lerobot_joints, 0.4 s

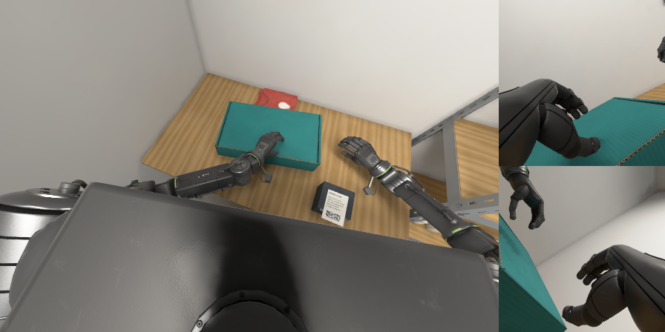R joints 12 60 -46 79 8 52 26, 482 -280 946, 64 55 -54, 16 59 79, 39, tips 12 13 104, 17 65 105, 4 65 105, -11 66 103, -23 67 92. L joints 15 27 -63 108 -43 -36 91, 451 -42 943, 48 -50 -72, -77 15 -62, 35, tips 13 -17 104, 18 -64 105, 3 -66 105, -11 -64 102, -23 -65 91. Torso joints 844. Base. Camera 111 9 1490, 40 7 -91, 18 -98 0
{"right_j1.pos": 12.4, "right_j2.pos": 60.1, "right_j3.pos": -46.1, "right_j4.pos": 78.5, "right_j5.pos": 7.6, "right_j6.pos": 52.2, "right_j7.pos": 26.2, "right_grip.pos": 49, "right_thumb_x.pos": 12.5, "right_thumb_y.pos": 13.2, "right_thumb_z.pos": 104.4, "right_index_x.pos": 17.3, "right_index_y.pos": 65.1, "right_index_z.pos": 104.9, "right_middle_x.pos": 3.7, "right_middle_y.pos": 65.0, "right_middle_z.pos": 105.3, "right_ring_x.pos": -10.6, "right_ring_y.pos": 66.0, "right_ring_z.pos": 102.6, "right_little_x.pos": -22.6, "right_little_y.pos": 67.3, "right_little_z.pos": 91.7, "left_j1.pos": 14.9, "left_j2.pos": 27.3, "left_j3.pos": -63.1, "left_j4.pos": 108.4, "left_j5.pos": -43.3, "left_j6.pos": -35.6, "left_j7.pos": 90.8, "left_grip.pos": 44, "left_thumb_x.pos": 12.8, "left_thumb_y.pos": -16.7, "left_thumb_z.pos": 104.4, "left_index_x.pos": 17.8, "left_index_y.pos": -63.7, "left_index_z.pos": 105.3, "left_middle_x.pos": 3.2, "left_middle_y.pos": -65.6, "left_middle_z.pos": 105.4, "left_ring_x.pos": -10.8, "left_ring_y.pos": -64.2, "left_ring_z.pos": 102.4, "left_little_x.pos": -23.2, "left_little_y.pos": -65.3, "left_little_z.pos": 91.4, "t1.pos": 843.8, "forward.pos": 0.0, "left.pos": 0.0, "turn_left.pos": 0.0}

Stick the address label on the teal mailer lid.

{"right_j1.pos": -7.7, "right_j2.pos": 61.1, "right_j3.pos": -31.7, "right_j4.pos": 89.4, "right_j5.pos": 26.2, "right_j6.pos": 49.7, "right_j7.pos": 9.1, "right_grip.pos": 47, "right_thumb_x.pos": 12.5, "right_thumb_y.pos": 13.7, "right_thumb_z.pos": 104.4, "right_index_x.pos": 17.8, "right_index_y.pos": 64.4, "right_index_z.pos": 105.1, "right_middle_x.pos": 3.7, "right_middle_y.pos": 64.9, "right_middle_z.pos": 105.3, "right_ring_x.pos": -10.6, "right_ring_y.pos": 65.8, "right_ring_z.pos": 102.5, "right_little_x.pos": -22.7, "right_little_y.pos": 68.0, "right_little_z.pos": 91.7, "left_j1.pos": 26.5, "left_j2.pos": 38.3, "left_j3.pos": -67.3, "left_j4.pos": 111.5, "left_j5.pos": -24.2, "left_j6.pos": -32.8, "left_j7.pos": 85.3, "left_grip.pos": 36, "left_thumb_x.pos": 12.8, "left_thumb_y.pos": -19.5, "left_thumb_z.pos": 104.2, "left_index_x.pos": 17.9, "left_index_y.pos": -60.7, "left_index_z.pos": 105.3, "left_middle_x.pos": 3.2, "left_middle_y.pos": -62.9, "left_middle_z.pos": 105.6, "left_ring_x.pos": -10.8, "left_ring_y.pos": -60.8, "left_ring_z.pos": 102.4, "left_little_x.pos": -23.3, "left_little_y.pos": -61.9, "left_little_z.pos": 91.4, "t1.pos": 844.1, "forward.pos": -0.2, "left.pos": 0.0, "turn_left.pos": 0.0}
